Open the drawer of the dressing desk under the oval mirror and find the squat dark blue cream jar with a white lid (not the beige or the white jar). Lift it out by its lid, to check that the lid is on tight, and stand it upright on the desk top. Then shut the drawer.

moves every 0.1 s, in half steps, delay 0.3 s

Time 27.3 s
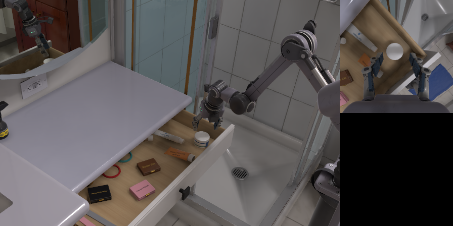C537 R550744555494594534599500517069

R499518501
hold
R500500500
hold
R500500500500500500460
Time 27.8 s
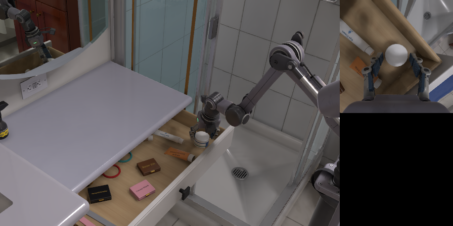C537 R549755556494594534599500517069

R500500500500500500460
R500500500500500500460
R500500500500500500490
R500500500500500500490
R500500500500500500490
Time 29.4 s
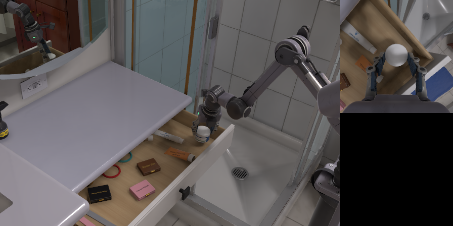C537 R549746555494594534598500518057

R434422516501482501500
R408452522501484501500
R394480525501486501500
R390498526501486501500
R388504525501486501500
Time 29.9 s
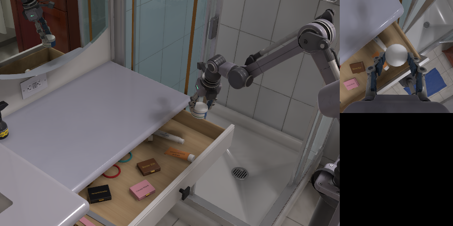C537 R541720557490594532595500531057

R388504525500486500500
R393506523500486500500
R405518522501488501500
R424530517501490501500
R456534510
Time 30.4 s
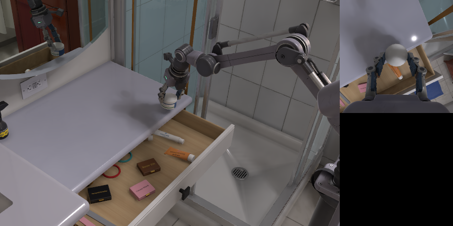C537 R512717564486594531590499543057

R483530506
R497518503
hold
R501506499
hold
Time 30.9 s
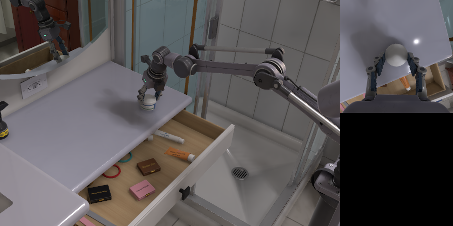C537 R495724568484594530587499549057

R501508499500500500521
hold
hold
R501500501
R501496501
R500486500
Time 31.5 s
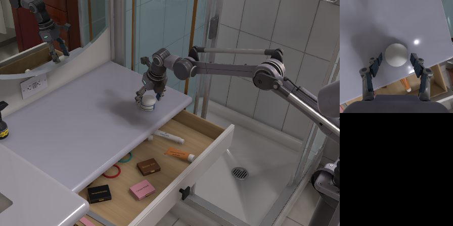C537 R495725567483594530587499549078

R500474497
R506462486
R513460473
R513468470
R510480473
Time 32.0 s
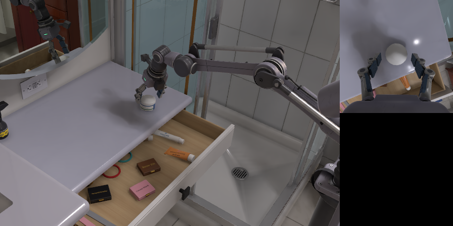C537 R496721567484594530587499549078

R506490483
hold
hold
hold
R510504482497496500460
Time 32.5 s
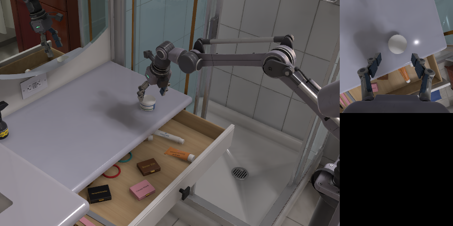C537 R498715561483594530587499549078

R520508457494494497460
R531512432493490493460
R538516416491488492460
R541518408490486490464
R542518404490486490500
R542516406490486490500
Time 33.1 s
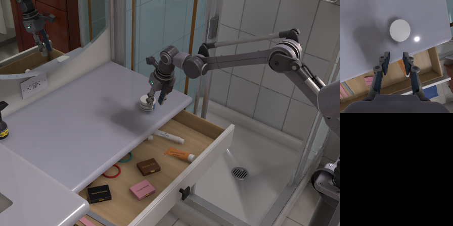C537 R503717550485595526584499554031

R543516405487486490500
R543518405487486490500
R542518406490486490500
R542518406490486490500
R542518406490486490500
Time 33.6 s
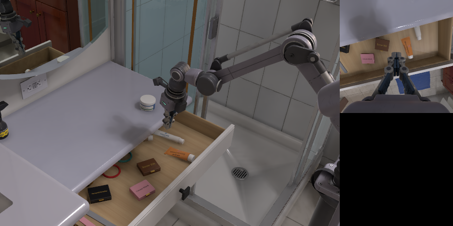C537 R515722525490598515576498565000

R542516406490486490500
R542516406487486490500
R542520409487488490500
R542526409490488490500
R538542419491488492500
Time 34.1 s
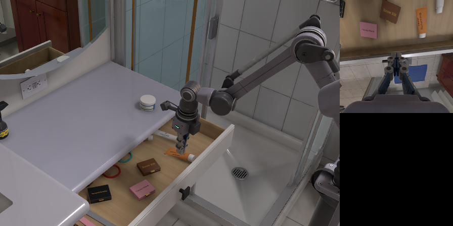C537 R526726499497600506566498575000

R532562433493490493500
R520580460496494496500
R508588483
R499574499
R492550506
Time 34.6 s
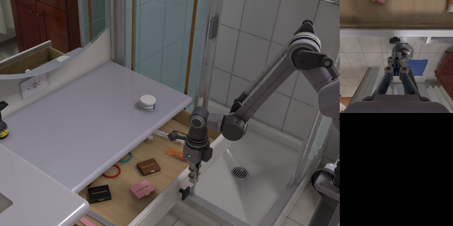C537 R536738478504600498558499581000

R493524507
hold
hold
hold
R500500500
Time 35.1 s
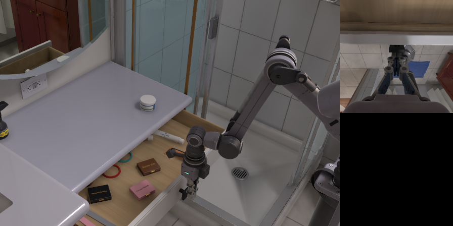C537 R536753478504600498558499582000

R499500501
R492500506
R482500513501500504500
R465502524504500507500
R449502537506500508500
R425502553510500513500
R415504560510500516500
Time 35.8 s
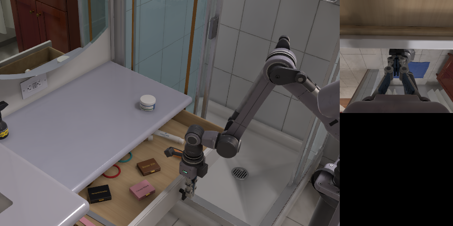C537 R534753479504600498558500582000

R411504564511500517500
R411504564513502518500
R411504564513502518500
R411504564513500518500
R413504563513500518500
